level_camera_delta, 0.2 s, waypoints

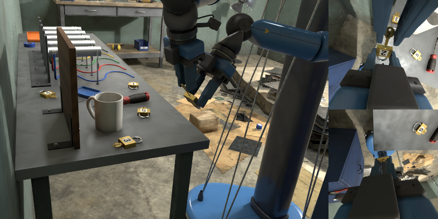R 75 240 741, 19 94 27, -63 -9 77, 21. L 105 291 769, -48 83 -30, -62 -7 78, 39. Camera 408, 3 39 92, 100 -7 0

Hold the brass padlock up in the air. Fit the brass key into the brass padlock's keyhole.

R503505502500500500479 L500500500500500500490
